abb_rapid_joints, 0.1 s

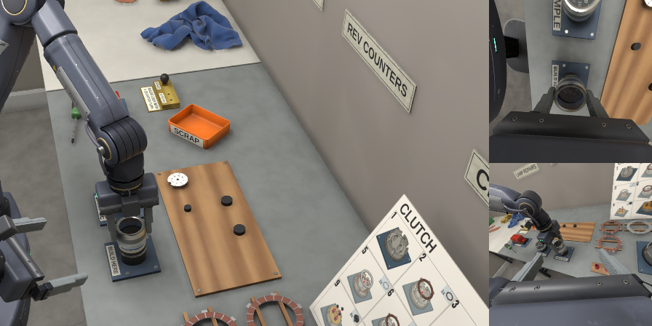R joints 11 -44 -10 142 37 52 112, 275 -190 248, 68 56 -48, 51 -83 -24, 110. L joints -18 35 20 106 147 -58 156, 388 13 75, 0 0 -100, 99 14 0, 58. Torso joints 490. Camera 400 -949 1044, 16 75 -64, 98 -18 4
T_ROB_R: MoveAbsJ [11.1,-44.5,-10.1,141.6,37.0,51.7,111.5], vmax, fine, tool0;
T_ROB_R: g_MoveTo 110.0;
T_ROB_L: MoveAbsJ [-18.2,35.2,19.9,105.7,147.1,-57.8,155.7], vmax, fine, tool0;
T_ROB_L: g_MoveTo 58.3;
Set_torso [490.4];

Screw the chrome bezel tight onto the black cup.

T_ROB_L: MoveAbsJ [-19.4,35.6,18.1,105.8,147.6,-56.8,161.7], vmax, fine, tool0;
T_ROB_L: g_MoveTo 55.4;
